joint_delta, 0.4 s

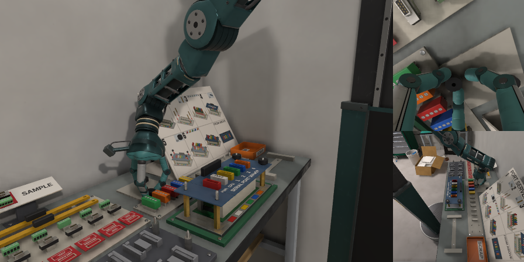R joints 65 41 21 31 -87 42, 312 -366 23, 3 -4 -100, -46 -89 2, 27, tips 0 -22 153, 17 10 152, -20 12 153. Torso joints 813. Base. Camera 415 270 320, -35 -91 -22, -93 37 -3

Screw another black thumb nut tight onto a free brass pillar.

R500457611502443539476t500514494i486491492m517490491 B500500500
